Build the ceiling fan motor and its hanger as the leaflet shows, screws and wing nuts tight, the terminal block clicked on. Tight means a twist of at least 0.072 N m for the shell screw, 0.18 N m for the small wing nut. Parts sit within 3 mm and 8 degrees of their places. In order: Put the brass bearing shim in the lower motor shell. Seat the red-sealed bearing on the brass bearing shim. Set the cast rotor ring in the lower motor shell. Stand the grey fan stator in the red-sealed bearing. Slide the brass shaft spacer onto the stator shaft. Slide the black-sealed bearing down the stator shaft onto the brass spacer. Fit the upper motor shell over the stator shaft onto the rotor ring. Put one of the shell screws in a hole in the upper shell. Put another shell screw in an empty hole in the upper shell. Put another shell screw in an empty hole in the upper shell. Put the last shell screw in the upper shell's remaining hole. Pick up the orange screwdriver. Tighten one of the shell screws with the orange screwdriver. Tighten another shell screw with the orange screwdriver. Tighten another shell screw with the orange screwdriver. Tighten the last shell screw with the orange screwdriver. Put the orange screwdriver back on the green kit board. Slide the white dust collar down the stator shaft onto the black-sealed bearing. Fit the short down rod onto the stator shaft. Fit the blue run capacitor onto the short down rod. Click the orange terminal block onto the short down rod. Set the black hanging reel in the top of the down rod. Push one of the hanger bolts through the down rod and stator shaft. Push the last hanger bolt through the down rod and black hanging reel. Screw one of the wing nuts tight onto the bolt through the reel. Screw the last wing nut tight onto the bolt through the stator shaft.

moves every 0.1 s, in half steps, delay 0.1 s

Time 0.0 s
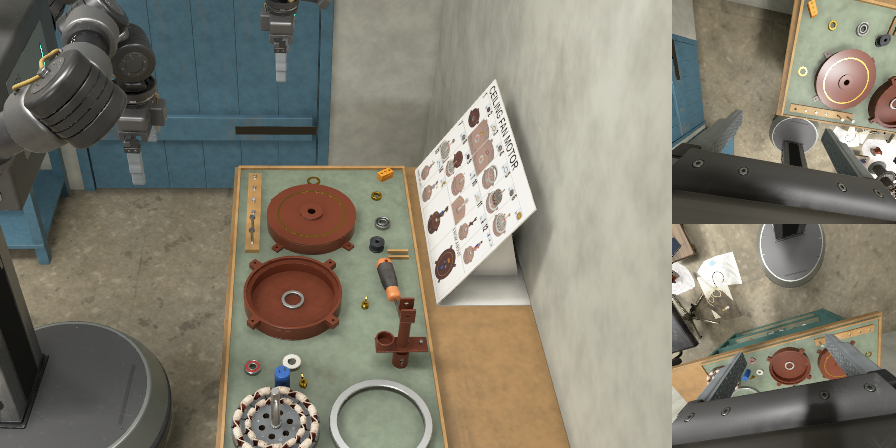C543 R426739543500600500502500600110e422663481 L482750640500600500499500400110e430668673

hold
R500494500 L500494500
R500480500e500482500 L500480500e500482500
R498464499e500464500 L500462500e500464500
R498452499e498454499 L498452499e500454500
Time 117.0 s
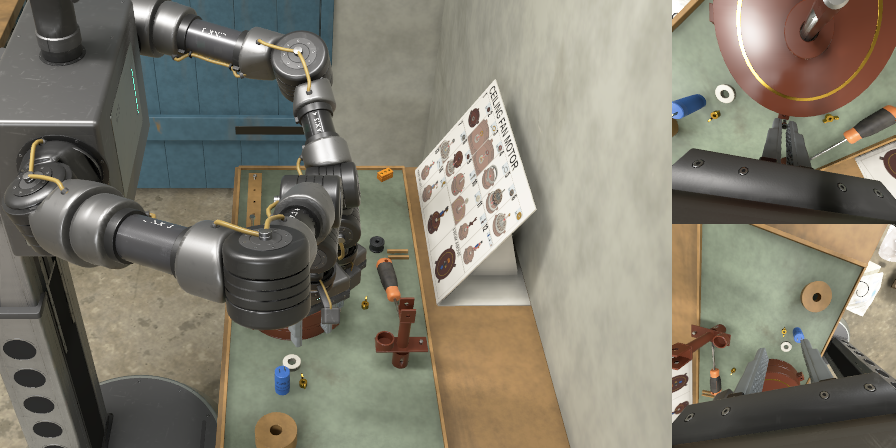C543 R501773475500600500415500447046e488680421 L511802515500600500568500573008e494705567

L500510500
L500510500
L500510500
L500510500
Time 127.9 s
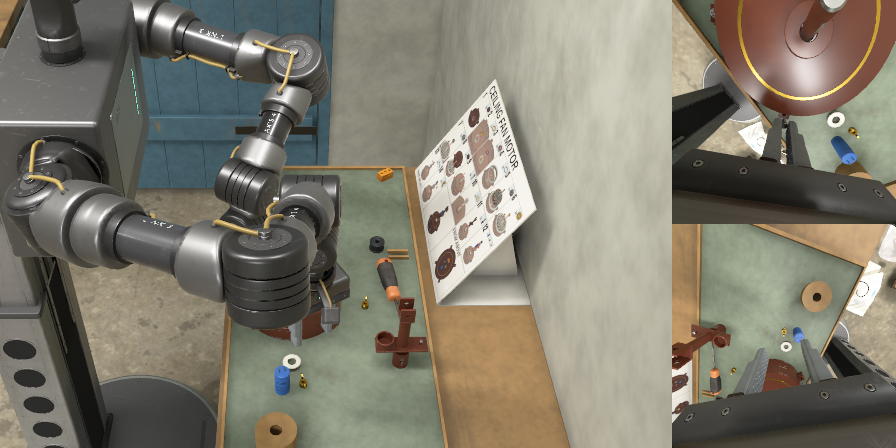C543 R501773475500600500415500447046e488680421 L472801514500600500573500432008e492703563

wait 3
L499502502
L500504500
L500508500
L500510500
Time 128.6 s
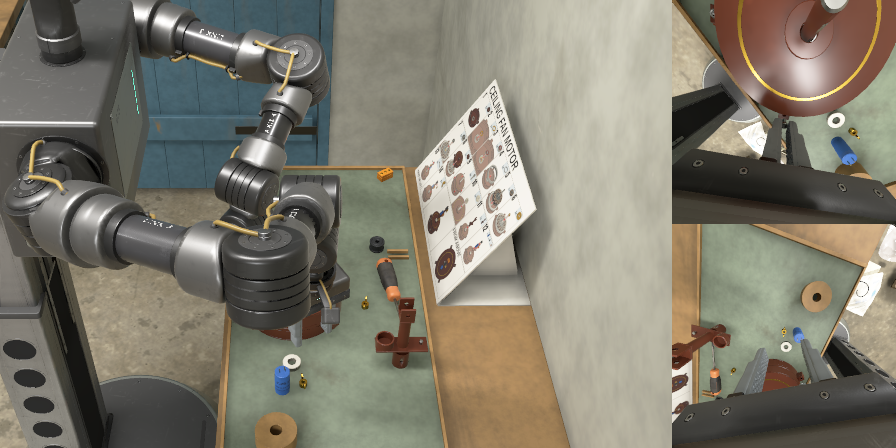C543 R501773475500600500415500447046e488680421 L472801514500600500573500432008e492704563

L500510500
L498510499
L498510499
L500510500
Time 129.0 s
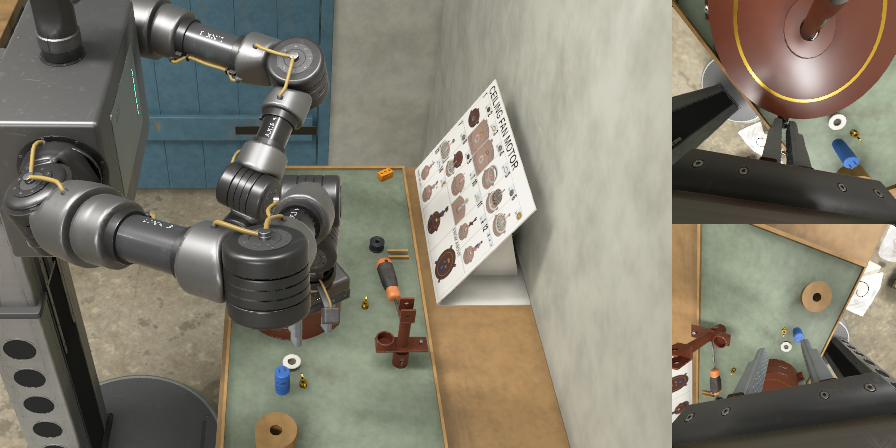C543 R501773475500600500415500447046e488680421 L472803513500600500573500432008e492706563

L500510500
L500510500
L500510500
L500508500
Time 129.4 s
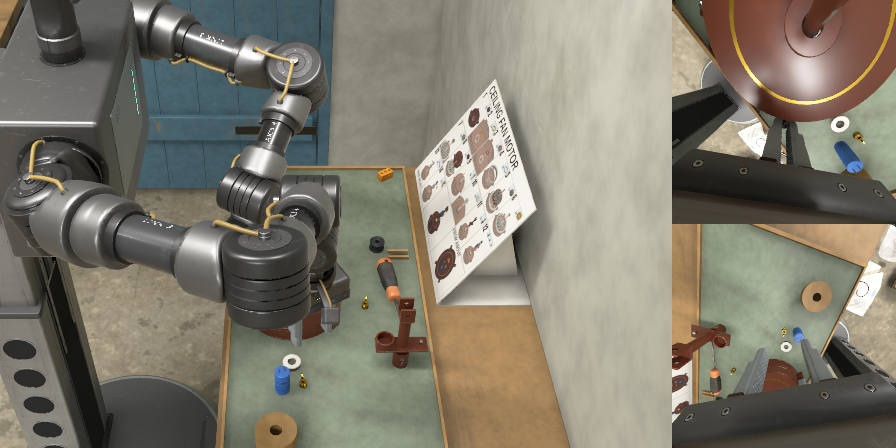C543 R501773475500600500415500447046e488680421 L473806513500600500573500432008e492707563

L498508499e499516502
L498508499e501522509
L500508500e501522509
L500506500e499516502
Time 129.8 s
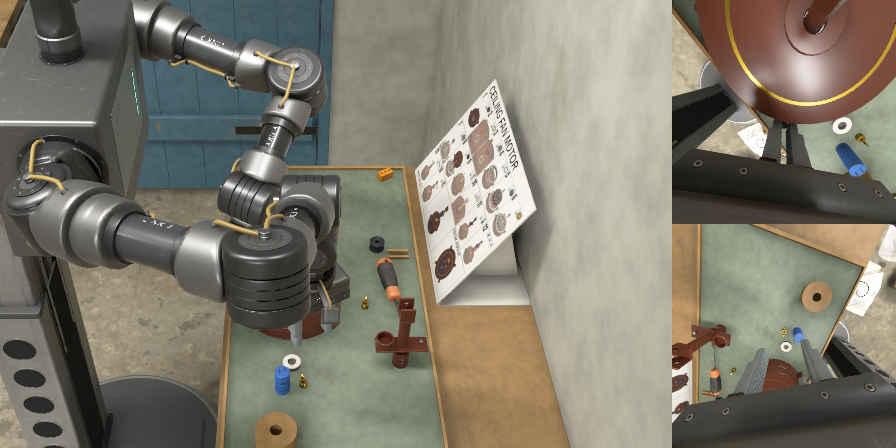C543 R501774475500600500415500447046e488680421 L472807513500600500573500432008e492711564

L500504500
hold
hold
hold
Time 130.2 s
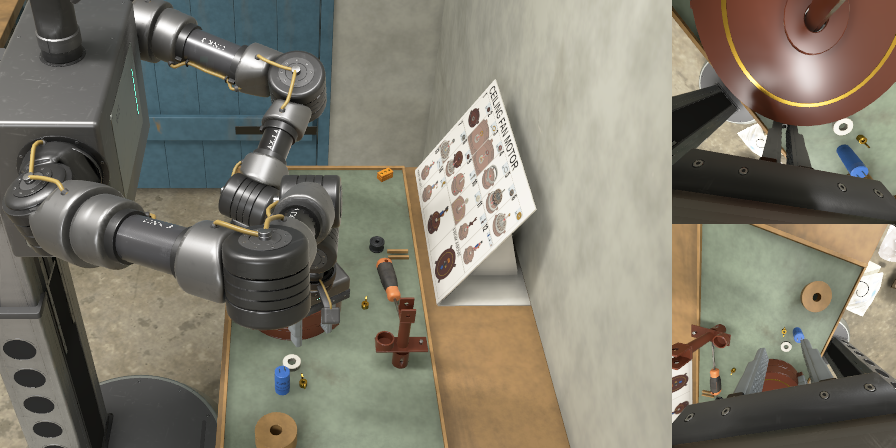C543 R501773475500600500415500447046e488680421 L472808513500600500573500432008e492712564

L499500502500500500513
hold
hold
L500500500
hold
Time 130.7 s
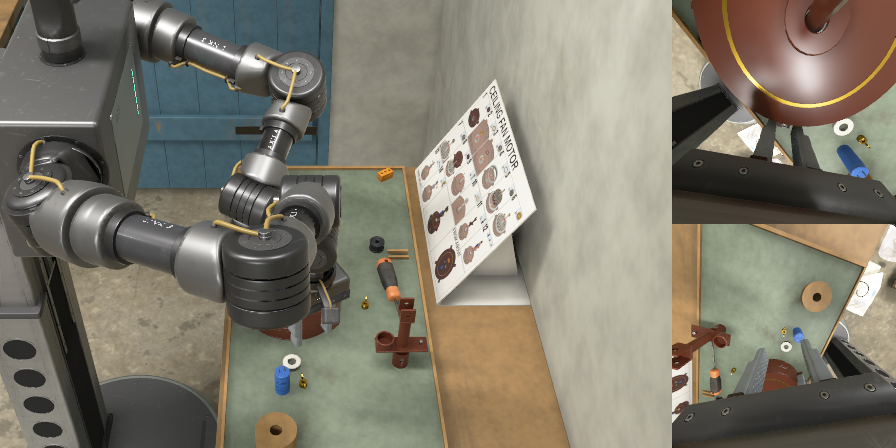C543 R501773475500600500415500447046e488680421 L472808513500600500573500432021e492712564

hold
L500496500
L500490500
L502474501
L504458501500498500500
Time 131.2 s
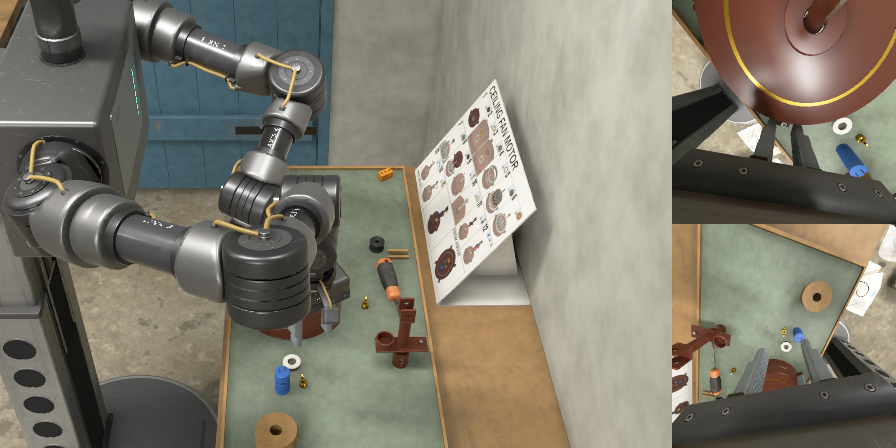C543 R501774475500600500415500447046e488680421 L472806513500600500573500432021e492710564

L515444507500492500500
L532434512500482500500
L556434522500474500500e515434538
L583444531499466502500e514430549
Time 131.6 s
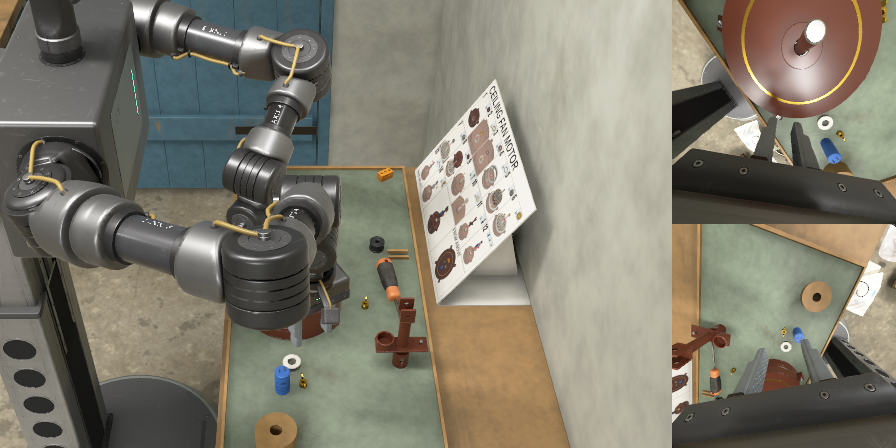C543 R501773475500600500415500447046e488680421 L479793516501600500581499441021e494700569

L602460537499462502500e514452555
L611476540500460500500e514482555
L616488544500460500500
L614502543500462500500
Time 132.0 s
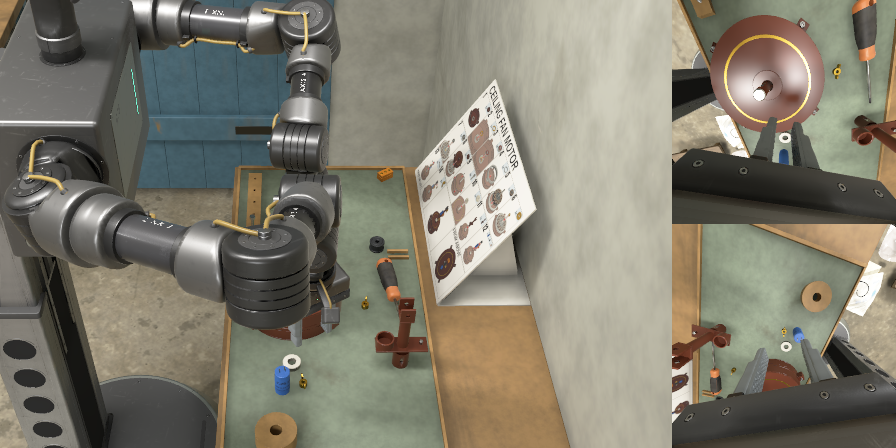C543 R501773475500600500415500447046e488680421 L502787524500600500594500467021e497694580

L615512541500462500500
L613522541501462498500
L607534539501462498500
L599548538501462498500
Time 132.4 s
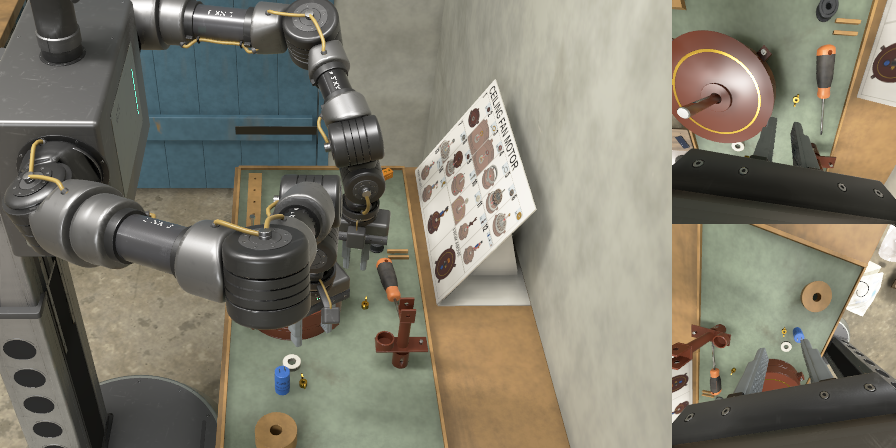C543 R501773475500600500415500447046e488680421 L526791533499600500600500494021e498698582

L584562531501464498500
L560570522501472498500
L536564512501480498500
L516544503501490498500
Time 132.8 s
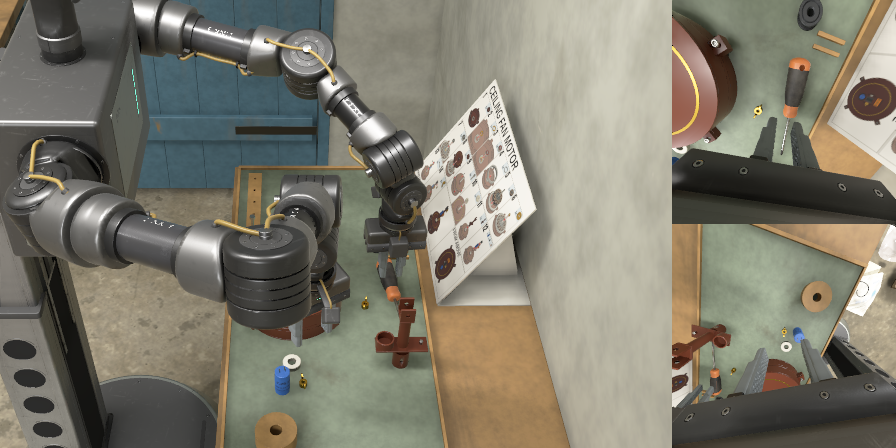C543 R501774475500600500415500447046e488680421 L540804538499600500599501516021e496711574

L504524499501496498500
hold
L500504500
hold
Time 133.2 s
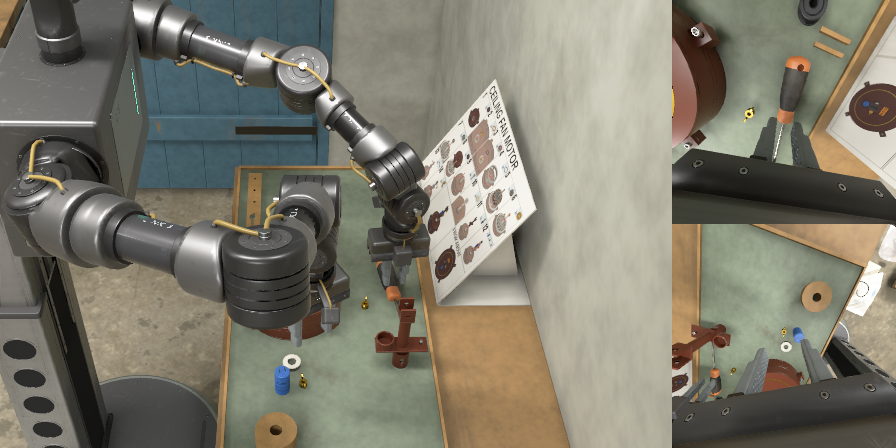C543 R501773475500600500415500447046e488680421 L540807538500600500598500518021e495714572

hold
hold
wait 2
L500506500500500500520
L502514501500498500500e498516499
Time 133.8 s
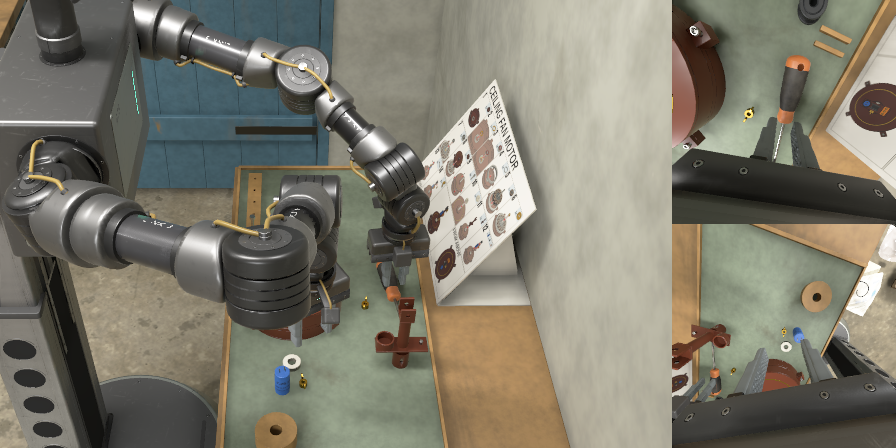C543 R501773475500600500415500447046e488680421 L540807538500600500598500518021e494714572

L502530501
L504540501500498500500
L503540499
L500536500
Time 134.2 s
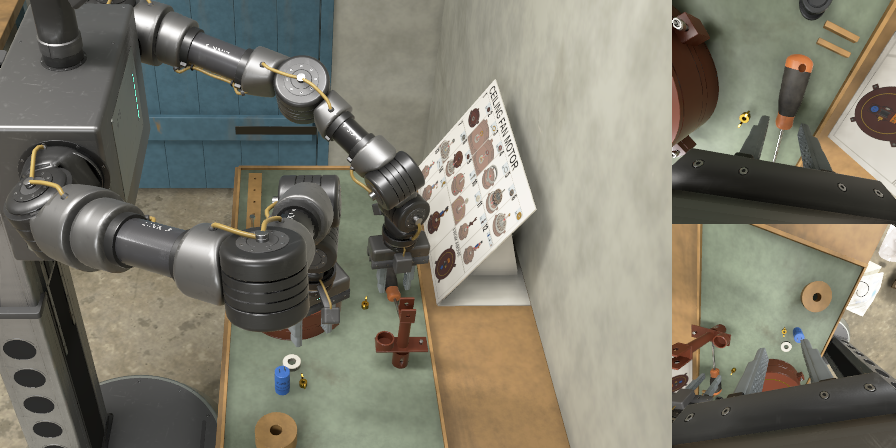C543 R501773475500600500415500447046e487681421 L541814538500600500598500519041e492721568

L500522500
L500512500
hold
hold
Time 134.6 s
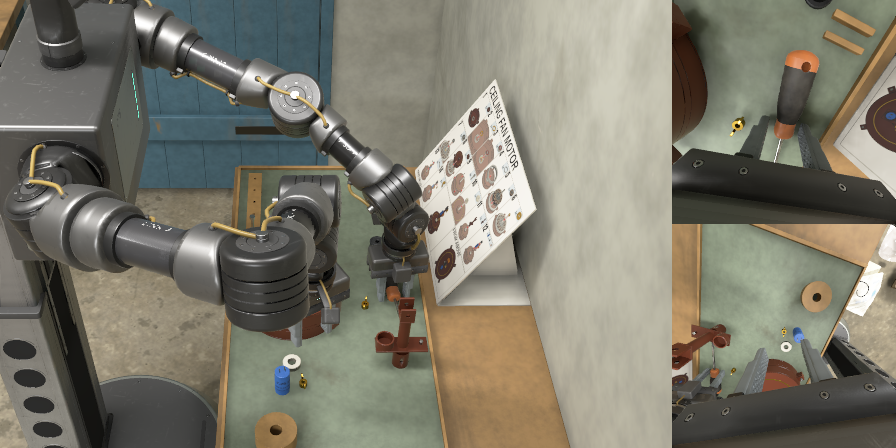C543 R501773475500600500415500447046e487681421 L541819538500600500598500519041e491724567

L500500500
hold
R500500500500500500506 L498500499500500500460
hold
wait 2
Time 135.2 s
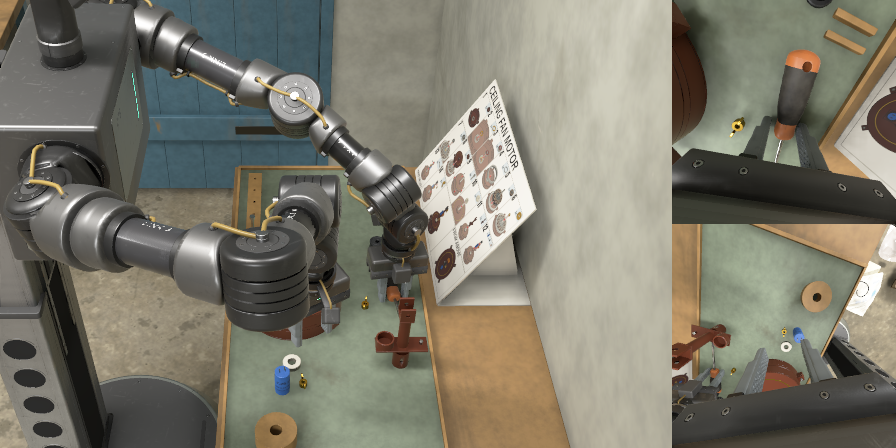C543 R501774475500600500415500447052e487681421 L541819538500600500598500519027e491724567

R499496504
R501484517508506501500 L500494500
R503468535516512501500 L500488500
R508442561528520503500 L499476502498496499500
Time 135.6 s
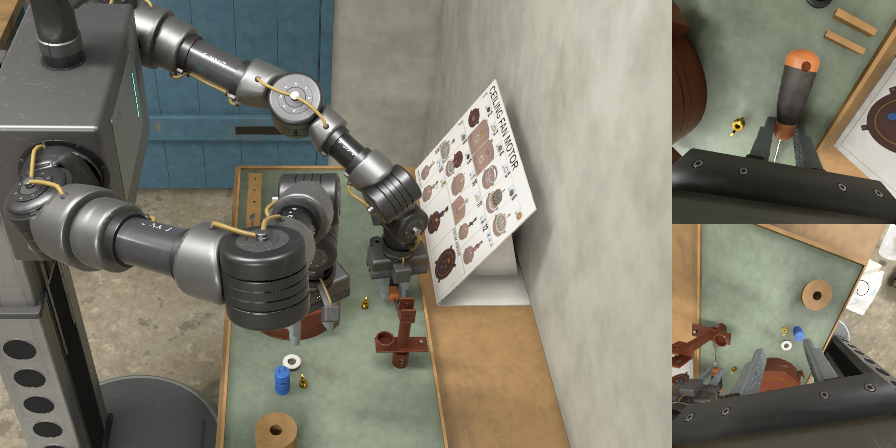C543 R501771477500600504414502449052e486680420 L541818538500600500598500519026e492723567

R511420583538528506500 L499466502497492501500
R513406597543532510500 L497458503494478500500
R512404600546530513500e486492485 L491456503489462501500
R512406607548530515500e492498491 L488454505484446503500
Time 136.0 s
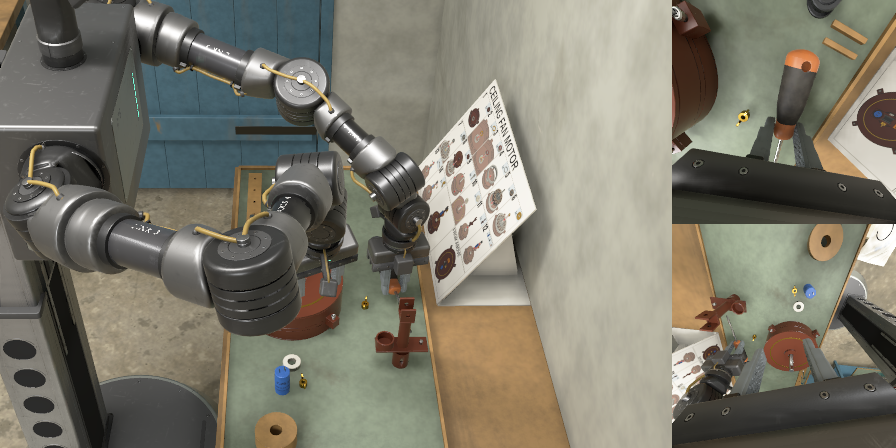C543 R503754495499595531405509469052e483677416 L540811538501600497595500531026e496717578

R512416611547530517500e503512499 L483454507483436507500
R509448608543526518500e516530509 L479456508480432508500
R506478599537520516500 L474458510480432508500
R503500570524514512500 L469462511481432513500
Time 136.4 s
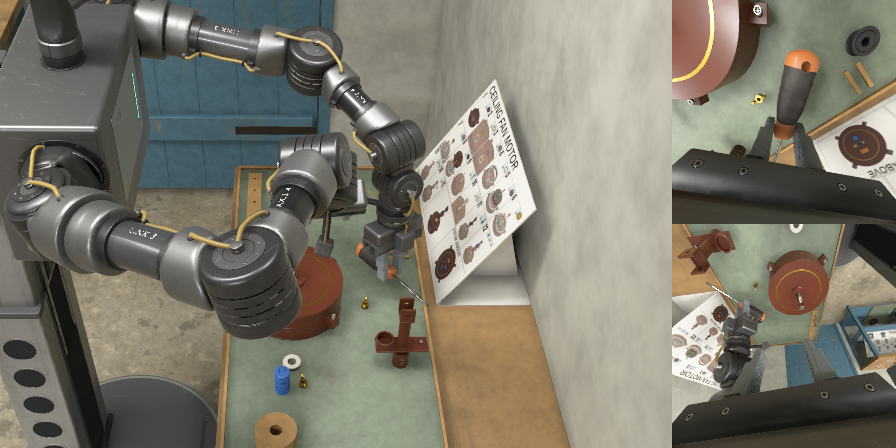C543 R506740517497580560400503491052e486682418 L537801539501599484571511570026e499715598

R500510540513508506500 L469462513482432515500
R498510518 L467464512482432517500
L465466512481434519500
L465466512481434521500e487504572
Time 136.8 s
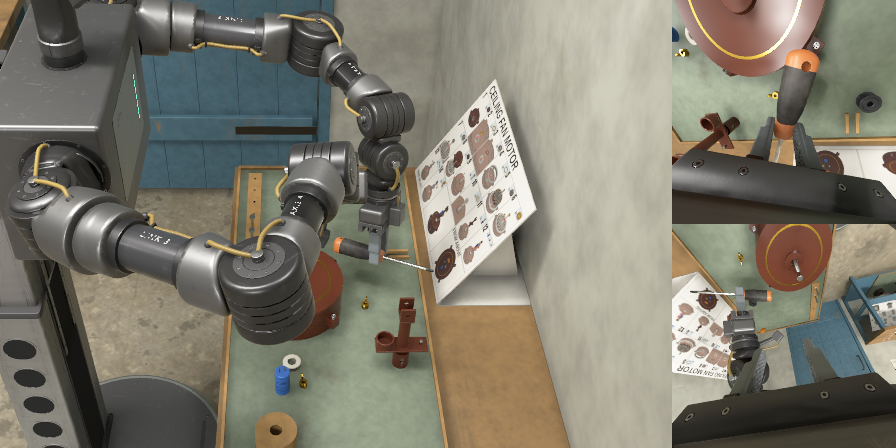C543 R506741525497575566400500496052e488685420 L530793542502596472527527592026e497719615

L463466511480434523500e487502567
L463466511479436527500
L463466511480436529500
L465466512479438531500
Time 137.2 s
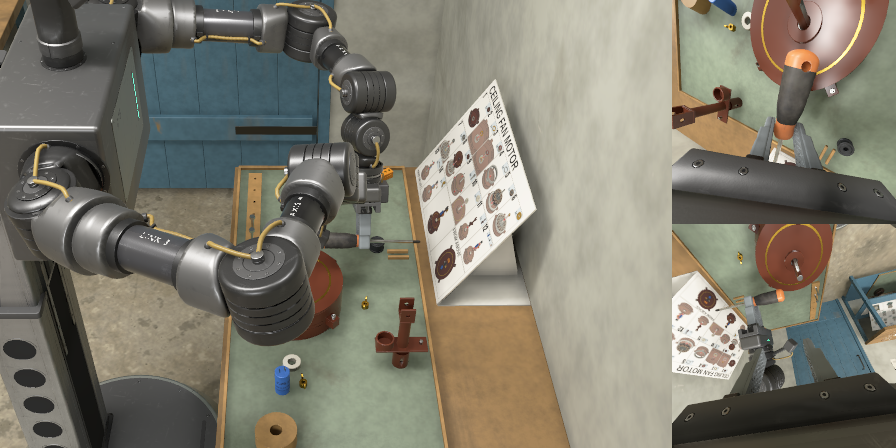C543 R506741525497575566400500496052e488685420 L522786545502591459476541588026e493722629

L463466509481440532500
L462466509480440536500
L463464505480442536500
L465462503479442538500
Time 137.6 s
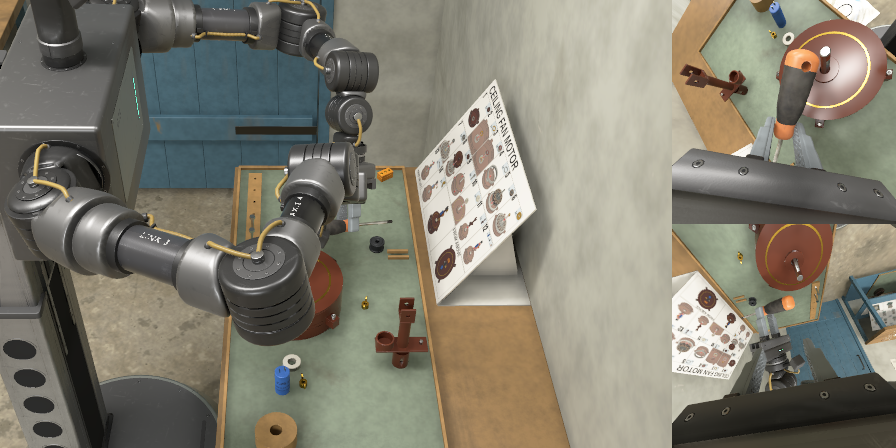C543 R506741525497575566400500496052e488685420 L515779547502585447432540561026e488727639

L466460500481444540500
L468458494480446542500
L473458487480448544500
L481460481481454540500
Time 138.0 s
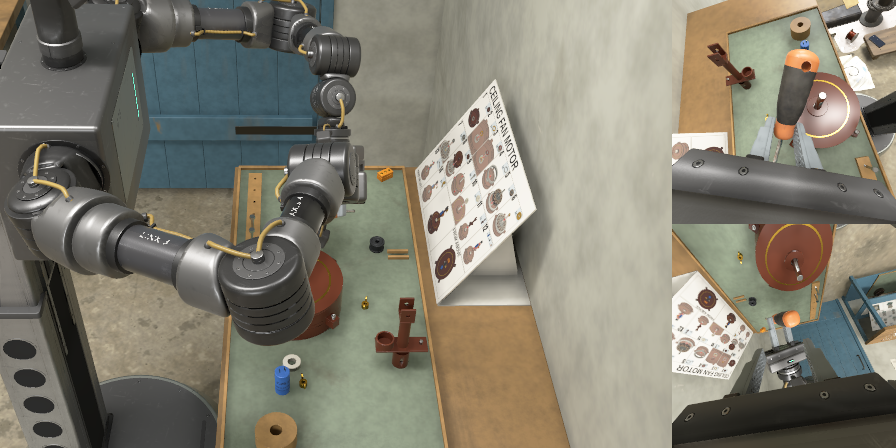C543 R506741525497575566400500496052e488685420 L508770546503577436405522522026e484730646

L488462477485460535500
L494472479491476522500
L497482484494488513500
L499492491
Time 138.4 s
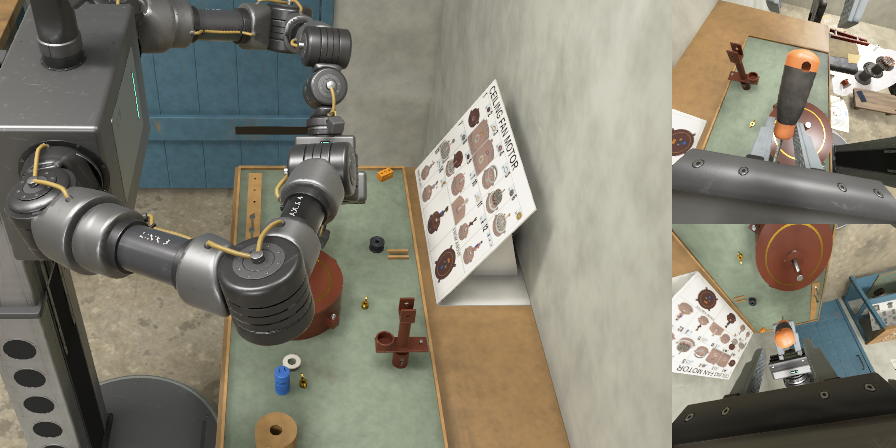C543 R506741525497575566400500496052e488685420 L505763542503571430400501497026e484731645

hold
hold
hold
L500498500
hold
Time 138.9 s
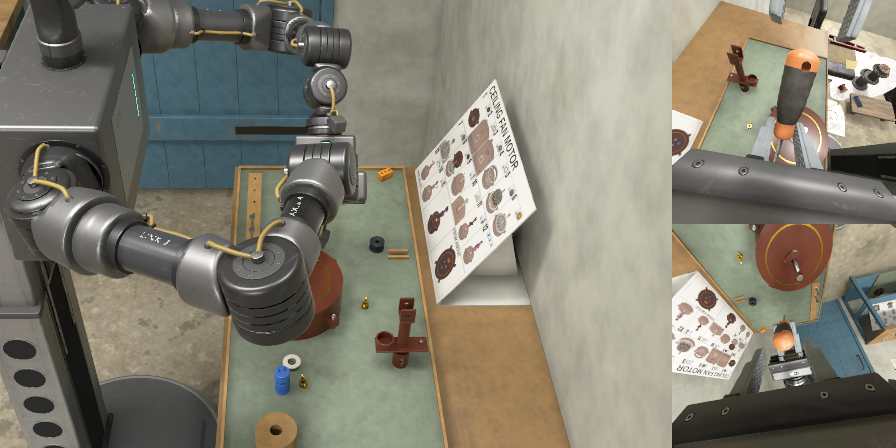C543 R506741525497575566400500496052e488685420 L505763541503571430400500496026e484731645

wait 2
R499504502
R498508506
R498518512
R498524520
